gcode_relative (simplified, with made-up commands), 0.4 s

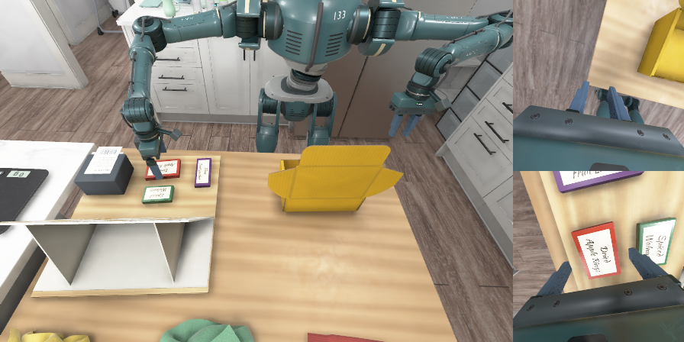R 447 -474 56, -2 -1 -100, 98 20 -2, 105. L 346 282 161, 15 1 -99, 9 -100 0, 34. Base. Camera 954 -128 660, -64 -4 -77, -7 100 2

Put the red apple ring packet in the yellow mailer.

T1 G91 G1 X-0.9 Y0.4 Z-23.4
